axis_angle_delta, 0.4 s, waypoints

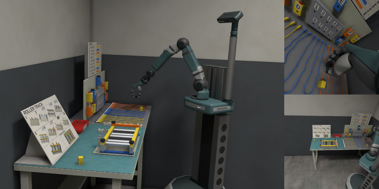R 367 -436 137, -1 -2 -100, 58 -82 1, 19, tips 15 28 124, 24 61 126, 7 63 126. Base. Camera 1641 1639 628, -53 -83 -19, -84 53 4

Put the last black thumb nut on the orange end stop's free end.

position: 7.7 13.2 0.0; rotation: 0.04 0.02 1.00 16.0; gripper: 0.4; thumb: 0.1 1.1 -0.2; index: -0.1 -0.5 -0.1; middle: 0.0 -0.6 -0.2
base: 0.0 0.0 0.0
